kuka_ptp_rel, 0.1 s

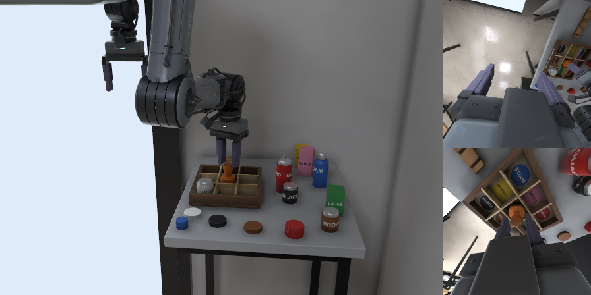R joints -23 -5 8 111 20 -86 -5, 283 -306 93, 1 0 -100, -42 -91 0, 34. L joints 111 -8 -130 114 -43 4 -154, 320 -21 288, 0 0 -100, 0 -100 0, 94. Torso joints 653. Base. Camera -831 -408 555, 93 10 -35, 11 -99 0

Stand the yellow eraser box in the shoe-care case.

R: PTP_REL {A1 1.89, A2 0.57, A3 1.32, A4 -0.58, A5 -0.73, A6 -1.69, A7 -1.21}
R: GRIP(58.4)
